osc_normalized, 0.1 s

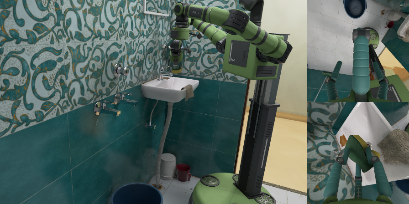R 303 -406 1026, -35 -60 -72, -64 71 -29, 45. L 477 -9 1140, 0 0 -100, 0 -100 0, 102. Camera 1016 1140 1290, -32 -90 -30, -94 33 4

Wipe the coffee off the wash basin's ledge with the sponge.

[-0.089, -0.070, 0.006, -0.022, 0.022, 0.028, 0.14, 0.000, 0.000, 0.000, 0.000, 0.000, 0.000, -1.00]
